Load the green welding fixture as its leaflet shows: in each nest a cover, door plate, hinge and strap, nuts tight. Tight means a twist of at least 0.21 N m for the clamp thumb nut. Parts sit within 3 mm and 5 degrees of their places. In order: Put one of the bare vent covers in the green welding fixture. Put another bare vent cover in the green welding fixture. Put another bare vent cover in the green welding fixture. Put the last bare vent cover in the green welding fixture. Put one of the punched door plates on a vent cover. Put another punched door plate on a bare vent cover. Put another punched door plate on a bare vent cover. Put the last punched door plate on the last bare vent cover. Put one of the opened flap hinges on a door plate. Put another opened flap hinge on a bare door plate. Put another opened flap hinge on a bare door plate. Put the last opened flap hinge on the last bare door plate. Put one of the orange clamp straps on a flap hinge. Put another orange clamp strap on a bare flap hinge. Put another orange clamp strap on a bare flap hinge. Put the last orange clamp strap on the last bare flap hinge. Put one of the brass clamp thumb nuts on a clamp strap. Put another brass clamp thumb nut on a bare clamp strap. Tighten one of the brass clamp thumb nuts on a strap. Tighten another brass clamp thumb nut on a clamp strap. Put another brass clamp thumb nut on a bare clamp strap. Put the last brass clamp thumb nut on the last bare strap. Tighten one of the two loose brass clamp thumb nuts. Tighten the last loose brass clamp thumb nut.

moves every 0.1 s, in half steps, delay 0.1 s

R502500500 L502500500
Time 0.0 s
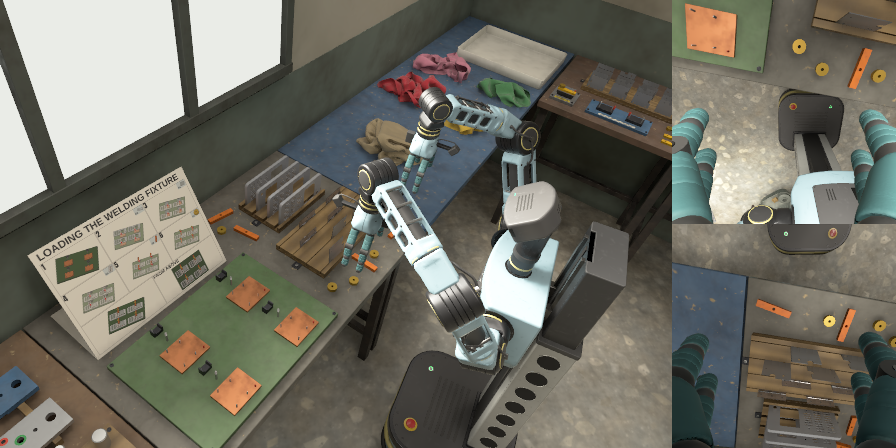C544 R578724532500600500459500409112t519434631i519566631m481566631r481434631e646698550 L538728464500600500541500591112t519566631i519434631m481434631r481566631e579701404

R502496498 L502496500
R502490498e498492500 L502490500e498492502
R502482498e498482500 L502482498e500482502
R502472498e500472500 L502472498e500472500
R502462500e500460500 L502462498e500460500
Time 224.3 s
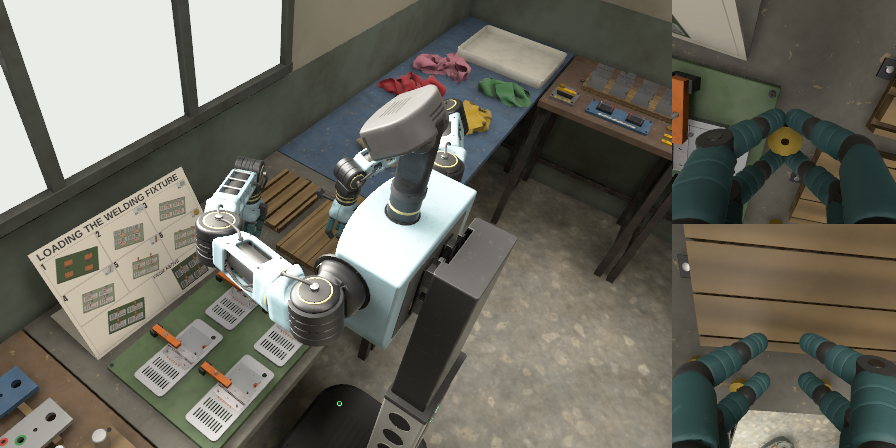C544 R532767505500600500549500587024t519480631i519520631m481520631r481480631e597687535 L468765496500600500533500594000t519509631i519494632m481494632r481508632e465693419

B457526500
B466521500
B476514500
B488508500
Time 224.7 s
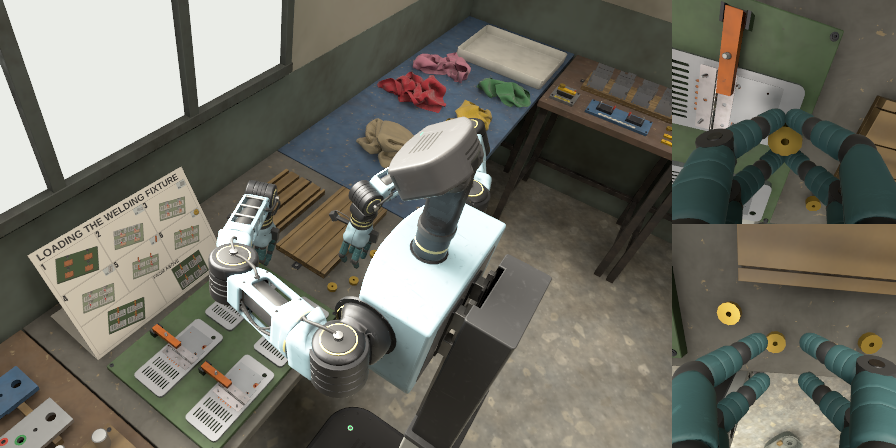C544 R539767488500600500549500587024t519480631i519520631m481520631r481480631e603687521 L476765479500600500533500594000t519509631i519494632m481494632r481508632e471693405

hold
hold
hold
hold
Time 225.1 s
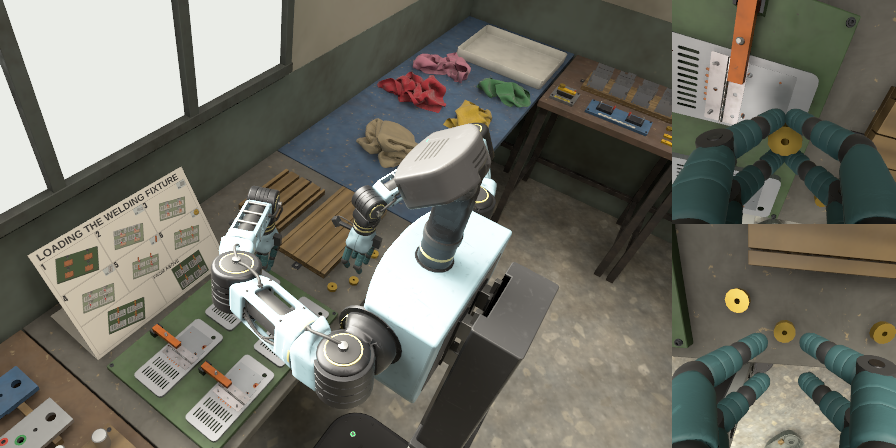C544 R540768485500600500549500587024t519480631i519520631m481520631r481480631e604687518 L477765477500600500533500594000t519509631i519494632m481494632r481508632e472693402

R506496491500500500500
R503498492
hold
hold
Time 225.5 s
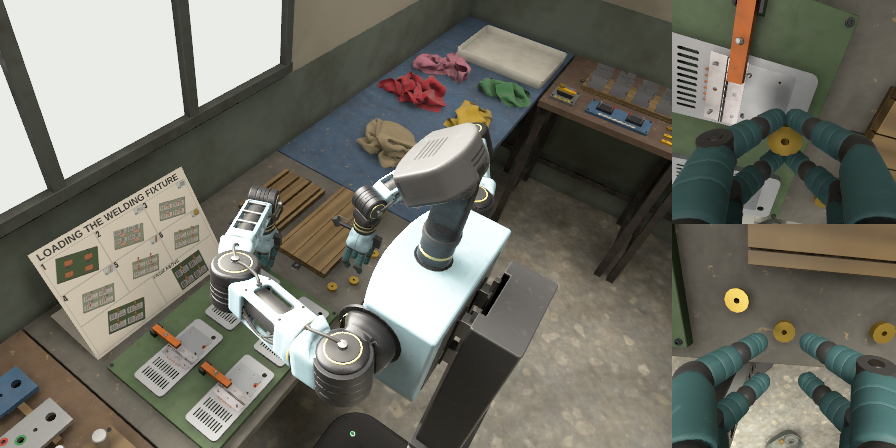C544 R541767485500600500549500587024t519480631i519520631m481520631r481480631e604687518 L477765476500600500533500594000t519509631i519494632m481494632r481508632e472693402

hold
R500498498
hold
hold
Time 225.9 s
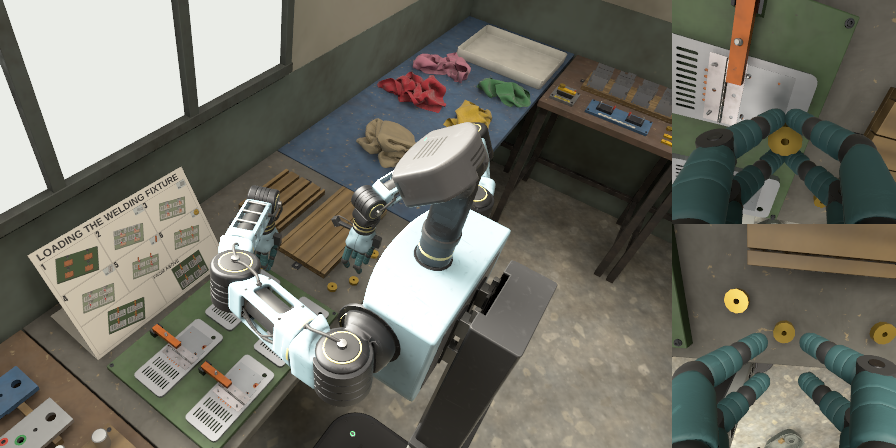C544 R540768485500600500549500587024t519480631i519520631m481520631r481480631e604687518 L477765477500600500533500594000t519509631i519494632m481494632r481508632e472693402

hold
L499498494
L488498476
L473498453
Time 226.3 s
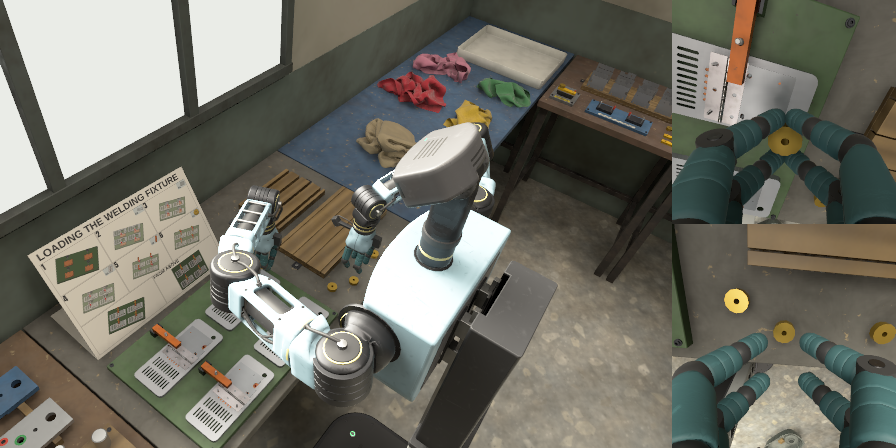C544 R540768485500600500549500587024t519480631i519520631m481520631r481480631e604687518 L477765476500600500533500594000t519509631i519494632m481494632r481508632e472693402

L457498430
L449498418
L458498434
hold
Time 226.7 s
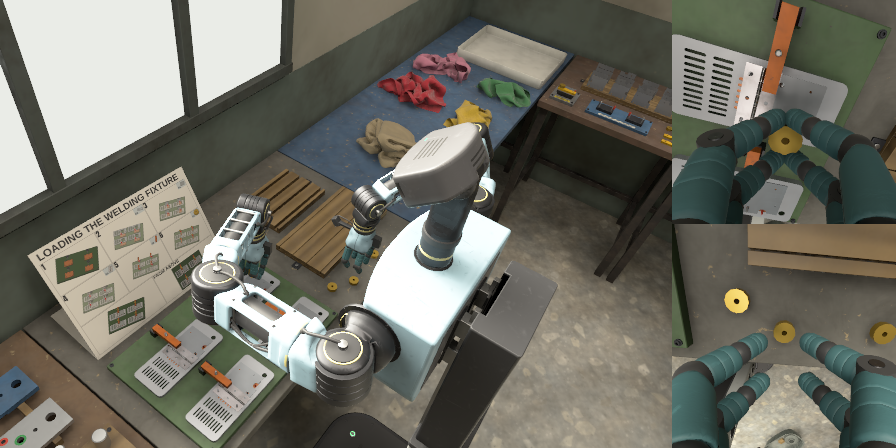C544 R540768485500600500549500587024t519480631i519520631m481520631r481480631e604687518 L470765467500600500533500594000t519508631i519494632m481494632r481507631e465692394

hold
hold
hold
L501498496
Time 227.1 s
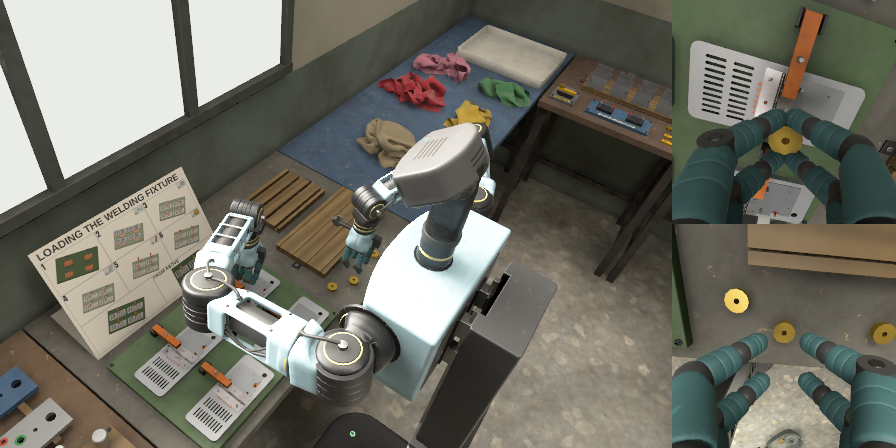C544 R540768485500600500549500587024t519480631i519520631m481520631r481480631e604687518 L468765464500600500533500594000t519508631i519494632m481494632r481507631e462691390

R501504496
R503528496
R503558494
R505582497
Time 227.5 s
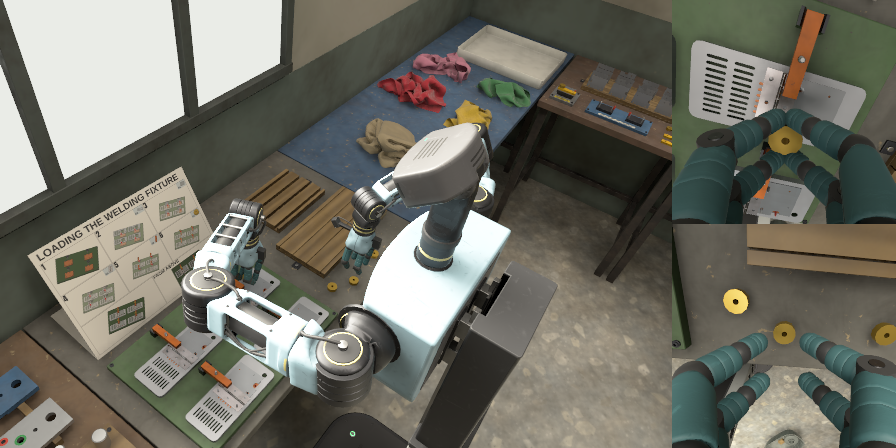C544 R540770485500600500549500587024t519480631i519520631m481520631r481480631e604687518 L468765464500600500533500594000t519508631i519494632m481494632r481507631e462691390

R503592494500498500500
R503582496
R503564496
R503540496
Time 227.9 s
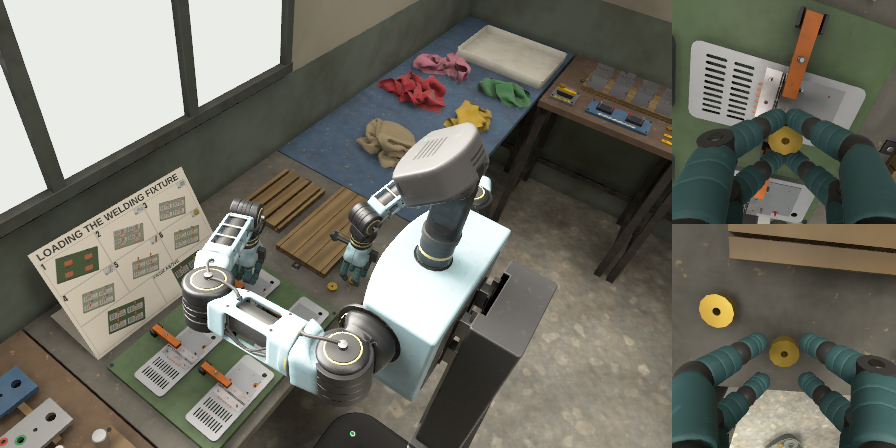C544 R541783485501600500548500587024t519480631i519520631m481520631r481480631e599691519 L468765464500600500533500594000t519508631i519494632m481494632r481507631e462691390

hold
hold
hold
hold
